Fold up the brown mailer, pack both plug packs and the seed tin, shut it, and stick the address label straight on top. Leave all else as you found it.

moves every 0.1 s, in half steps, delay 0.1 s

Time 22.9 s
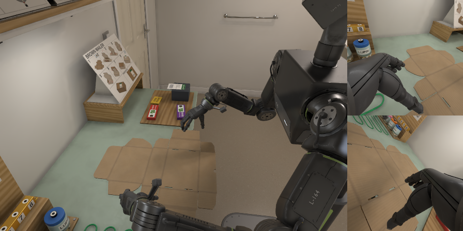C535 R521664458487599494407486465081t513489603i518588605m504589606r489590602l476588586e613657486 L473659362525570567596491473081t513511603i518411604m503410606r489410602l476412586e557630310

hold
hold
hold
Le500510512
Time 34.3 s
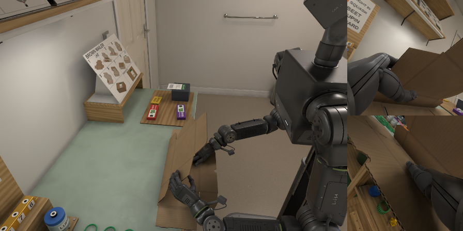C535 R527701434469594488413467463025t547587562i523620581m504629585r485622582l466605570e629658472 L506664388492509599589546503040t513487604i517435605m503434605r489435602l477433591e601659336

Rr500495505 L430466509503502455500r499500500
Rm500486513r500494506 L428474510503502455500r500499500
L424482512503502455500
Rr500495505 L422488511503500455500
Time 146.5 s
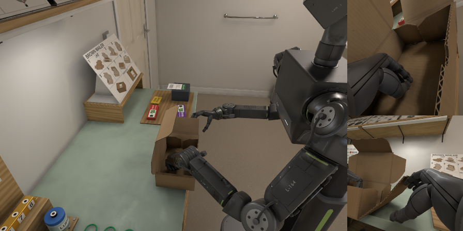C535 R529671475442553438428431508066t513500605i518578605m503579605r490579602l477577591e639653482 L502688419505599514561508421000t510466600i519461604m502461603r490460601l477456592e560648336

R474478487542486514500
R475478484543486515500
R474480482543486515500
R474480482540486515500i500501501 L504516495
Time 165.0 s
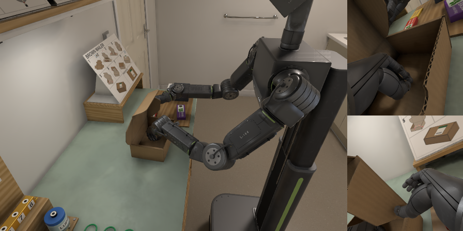C535 R466662495469531410405497531045t512512604i518570606m503570605r490570602l477572592e576650528 L478688468506599514557508419000t511467600i519462604m503463602r490461600l477456592e538643390

R474500457t503495500
Rt502498500
Rt502500500
Rt501503500
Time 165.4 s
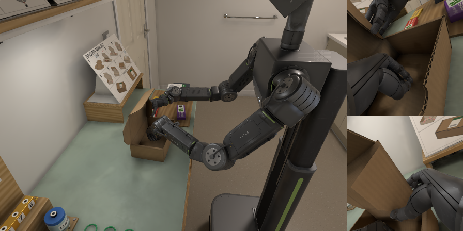C535 R463662487470531410405497531054t514503605i518570606m503570605r490570602l477572592e572650524 L478688468506599514557508419000t511467600i519462604m503463602r490461600l477456592e538643390

Rt500504500
Rt500505500
Rt499505500 Lt499498500
R496500497t499500500i500495500m500494500r500494500l500494500
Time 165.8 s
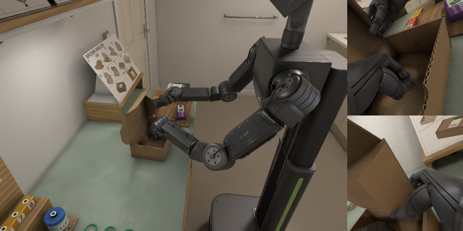C535 R463662487470531410405497531052t514505604i518570606m503570605r490570602l477572592e572650524 L478688468506599514557508419000t511467600i519461604m503462602r490461600l477456592e538643390

R492500490t499499500i500490500m500489500r500489500l500488500
R491500484i500489500m500488500r500488500l500487500
R490502482i500487500m500488500r500488500l500488500
R490502482t500504500i500496499m500499500r500495500l500496500 Lt500499500
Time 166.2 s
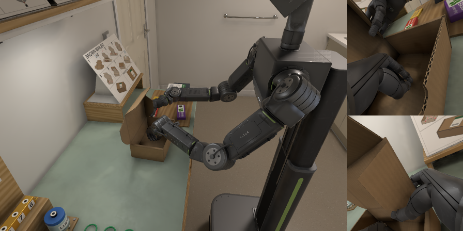C535 R462662485470531410405497531043t512504604i518560606m503558605r490559602l476560592e571650523 L478688468506599514557508419000t511467600i519461604m503462602r490460600l477456592e538643390

R490500482t501511500i500498499m500502499
R493500483t501520499i500497498m500501499
Rt502523497i500493497m500498498
Rt501517498i500492498m500497499
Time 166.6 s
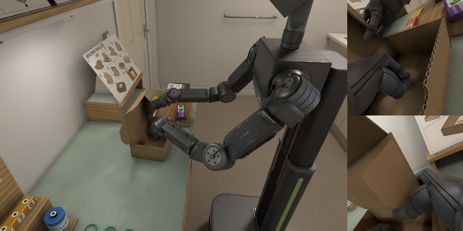C535 R461662483470531410405497531033t512511604i518556605m503558605r490556602l476557592e570650522 L478688468506599514557508419000t511467600i519461604m503462602r490460600l477456592e538643390

Rt501516497i499485497m500492499r500495500l500495500
Ri499484496r500493500l500493500
Rt501514497i499483495m500492499r500493500l501493500
Rt502516496i500484495m500493499r500497499
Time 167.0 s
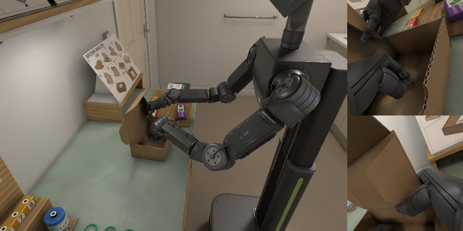C535 R460662482469531410405497532021t512520604i517553605m503553604r490553602l476553592e570650521 L478688468506599514557508419000t511467600i519461604m503462602r490461600l477456592e538643390

Rt502517495i500486495r500497499l501499500
Rt503517495i500487496m501495499r500497499l500499500
Rt502513496i500490497m501495499
Rt502513496i499489497m500494499
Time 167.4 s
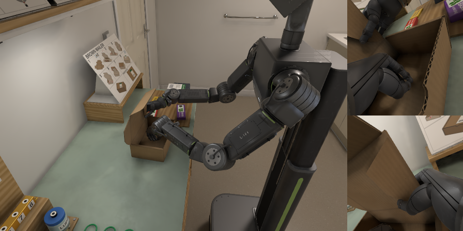C535 R460662482469531410405497531006t512527602i517545603m504547604r489548602l477550592e570650521 L478688468506599514557508419000t511467600i519461604m503462602r490460600l477456592e538643390

Rt502514496i499488496m500494499r500498499l500499500
Rt502516495m500494498
Rt502514496i500491497r500499500
Rt502509497i499494498m500495498r500500501l500499500
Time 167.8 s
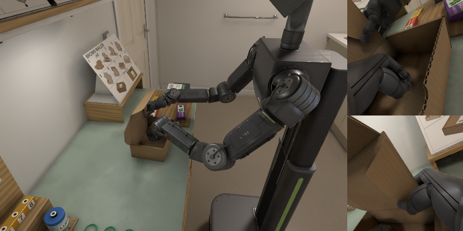C535 R460662482469531410405497531005t512526603i518543604m503545605r489547601l477549592e570650521 L478688468506599514557508419000t511467600i519461604m503462602r490461600l477456592e538643390

Rt501505499i500497499m500498499r501500500
R501500502t500501500i500500499m501500500r500500499l500501500
R502500508t500499500i500501500m500501500r500501499
R504500516i500501500m500502500r499502500l500502500
R507500530t500499500i500502500m500502500r500503500l500503500
R509500545t500498499i500502499m500503499r500503500l500504500
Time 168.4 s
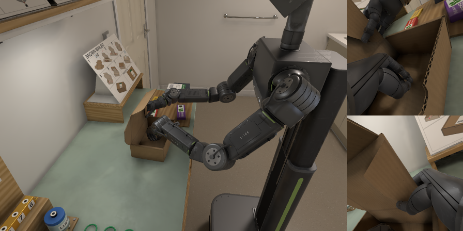C535 R461662484470531410405497531011t512523604i518546605m503547605r489549601l477550592e570650523 L478688468506599514557508419000t511467600i519461604m503462602r490460600l477456592e538643390

R512500560t501492500i500512500m500511500r500509500l500510500
R515500574t501486500i500520499m500516500r500515501l501512500
R525496566507496496500t501485500i500519500m500515501l500511500
R535488540518490490500t501492500i500510500r500508501l500508500
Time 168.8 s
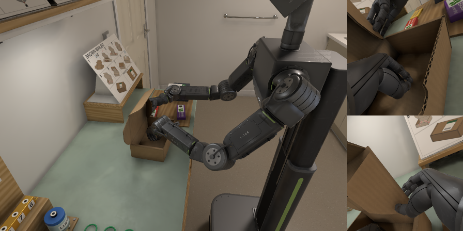C535 R463662495470531410405497531035t512513604i518561605m503560605r489561602l477561592e573649528 L478688468506599514557508419000t511467600i519461604m503462602r490460600l477456592e538643390

R546482514528484485500t500501500i500502501r500503500
R552478499533480482500t500506501
R553478496534480479500
R554478495534480479500t500503500
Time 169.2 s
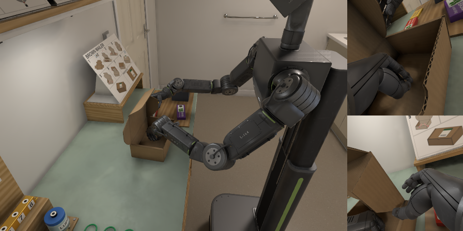C535 R471660498481548414402501522043t513511605i518566605m503566606r489566602l477567592e577644539 L478688468506599514557508419000t511467600i519461604m503462602r490460600l477456592e538643390

R554478495534480479500
R554478495534478479500e499458548 Lt500500499
R544482497529482482500
hold
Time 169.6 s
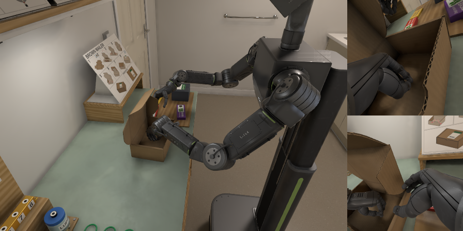C535 R482656498498566425401510512040t513513604i518566605m503566606r489566602l477567592e577638547 L478688468506599514557508419000t511467600i519461604m503462602r490461600l477456592e538643390

R510496497 Lt500499500
hold
hold
hold
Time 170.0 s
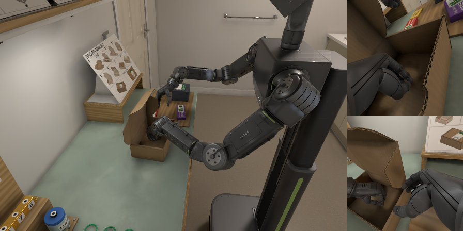C535 R484656498502569428401512509041t513513604i518566605m503566606r489566602l477567592e577637548 L478688468506599514557508419000t511467600i519461604m503462602r490461600l477456592e538643390

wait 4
Rt500505500i500495500m500495500r500495500l500497500 L503484476t500502500i500498501m497491505r499495502l499498500
R498502496503498501500 L500448454t499512501i501488503m497482506r498486503l498490502
R501500477510490506500i500495500m500494500r500495500l500497500 L495416437t499523502i501477503m496472505r498475502l498480501
R507500455519480510500t500504500i500495500m500494500r500495500l500497500 L495400428t500524501i501475500m498474501r499476500l501476500
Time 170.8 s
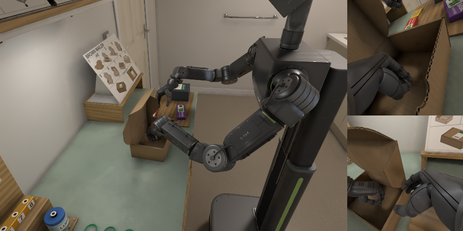C535 R483656498502569428401512509034t513516604i518562605m504562606r489562602l477565592e577637548 L477685465507599513558507419002t511470600i519458605m500454606r489455602l476453592e538643386

R511500441526474513500t500504500i500495500m500494500r500495500l500497500 L493404417t501517501i499484499m501484499r500487500
R510500440527472517500t500504500i500494500m500494500r500495500l500496500 L487416409t501507500i498489498m502491499r501496499
R508502439527470517500t500504500i500494500m500494500r500495500l500496500 L480428401t501501501m502497499r502497499l501496499
R508502439527470515500t500504500i500494500m500494500r500495500l500496500 L475440400501500497500m502499499l500498499
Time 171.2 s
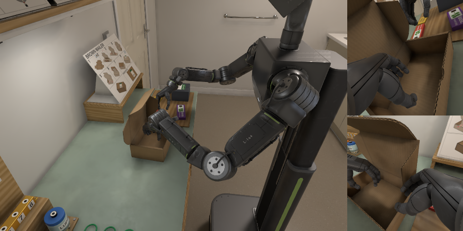C535 R485657489506580440400503494021t513521604i518555606m504554606r489556602l477561592e572637546 L476668450507599514558507419050t511493602i518433606m500428607r488433603l477430593e537637371

R509504438527470515500t500504500i500494500m500494500r500495500l500495500 L476456410508494489500t501499501m502501499
R509502438527472515500t500504500i500494500m500494500r500495500l500495500 L479472425515486481500
R509502438527472517500t500504500i500494500m500494500r500495500l500494500 L481484435521480475500m501501499
R511502437528470514500t500504500i500494500m500494500r500495500l500494500 L479490441523478471500
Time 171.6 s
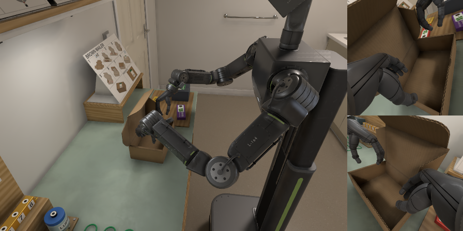C535 R486658480508588454402497479011t513525604i518549606m503548606r489550602l477556592e568637543 L472661437512598518561507421050t512492603i518431605m502429606r490430602l477428592e537634365

R510504440528470514500t500505500i500494499r500495500l500494500 L477494442523476471500
R510506440527470515500t500505500i500496499r500495500l500494500 L477496442523476471500t500499501m501501500
R506508444527472515500t500505500m500499499l500494500 L477496442523476471500
R501512447527472515500t500505500 L478496444523478471500
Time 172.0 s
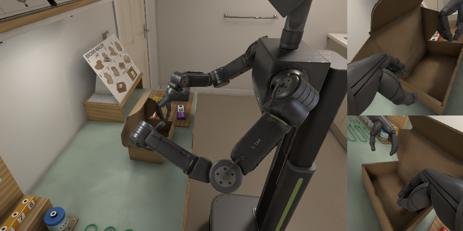C535 R487659468505596473409493458000t513531605i518542605m503542606r489544602l477547592e561637537 L468659425526589537574506433049t512492604i518430605m503430606r490430602l477428592e539634361

R483530448519480510500t500505500 L479496445523478471500
R461550449511488508500t500505499i500498500m500499500 L478496448522476474500
R446572456t501515494i499492497m500496498 L468500463523472480500
R443584467501498502500t502518492i499489496m500495498 L456504478525470487500
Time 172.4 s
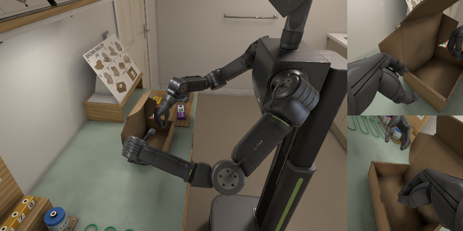C535 R483666459502599484415493447000t513534605i518543606m503541605r489542602l477544592e555638528 L464658416534578553583502445048t512491604i518430605m504430606r490430602l477428592e539633360

R455594481t501507497i499494498m500498499 L450506491525468491500
R472596490t501501499i499496499m501500500 L448508497525466496500
R487582498t501501500i499498499 L450508500525464496500
R496562502t501504499i499497499 L449508498523464496500
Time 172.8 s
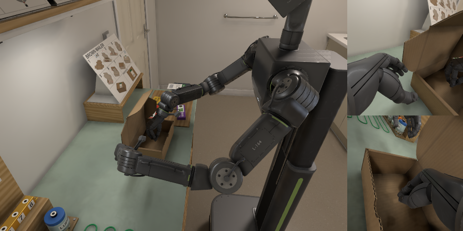C535 R475682455502599485416494447000t512535604i518542605m504541605r489542602l477544592e553640520 L454659414526566570593504462048t512491604i518430605m504430606r490430602l477428592e538635364

R499546503t500504499 L449508498525464496500
R499536503i500499500 L448508501526464497500
R502526504 L447508506530468500500
Rt502516494i500492497m500497499 L441512514532472501500
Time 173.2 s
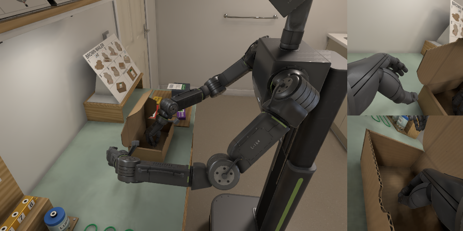C535 R475688455501599484416492447000t512534604i518542605m504540604r489542602l477544592e554641518 L445660415511553584598506483048t512491604i518430605m504430606r490430602l477428592e536636370

Rt504526486i498485493m500494497 L438514520537474500500
Rt505532481i497482491m500492496 L444514531535476501500
Rt504528484i497485492m500494497 L465512558526482502500
Rt505528483i497484491 L493506579514488501500
